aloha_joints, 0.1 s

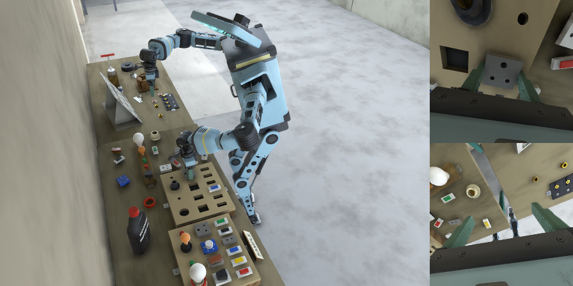R joints 115 16 -94 72 -82 91 -124, 559 -78 268, 1 0 -100, 0 -100 0, 110. L joints 80 77 -85 108 77 -72 46, 390 435 69, 0 0 -100, 23 -97 0, 60. Torso joints 480. Base. Camera 368 1680 1258, -7 -77 -63, -99 11 -2
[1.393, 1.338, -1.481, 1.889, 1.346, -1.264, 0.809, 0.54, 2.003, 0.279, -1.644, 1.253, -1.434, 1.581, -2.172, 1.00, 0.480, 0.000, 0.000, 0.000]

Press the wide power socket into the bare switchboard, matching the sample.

[1.392, 1.338, -1.481, 1.889, 1.345, -1.264, 0.810, 0.68, 2.002, 0.278, -1.644, 1.253, -1.434, 1.581, -2.172, 1.00, 0.480, 0.000, 0.000, 0.000]
